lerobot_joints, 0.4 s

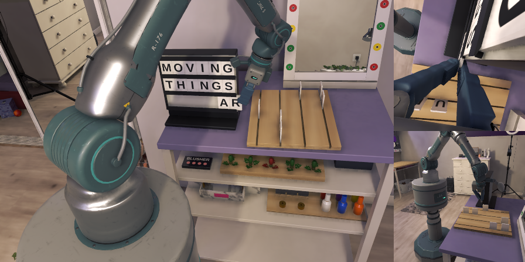R joints 4 44 93 24 54 48, 595 42 88, -13 33 -93, 93 37 0, 3. Torso joints 162. Camera -179 -437 638, 60 54 -58, 61 -79 -11
{"j1.pos": 3.9, "j2.pos": 44.3, "j3.pos": 93.1, "j4.pos": 23.6, "j5.pos": 54.0, "j6.pos": 48.1, "grip.pos": 3, "t1.pos": 162.3}

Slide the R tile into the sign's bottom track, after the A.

{"j1.pos": 3.9, "j2.pos": 44.3, "j3.pos": 93.1, "j4.pos": 23.6, "j5.pos": 54.1, "j6.pos": 48.2, "grip.pos": 23, "t1.pos": 162.4}
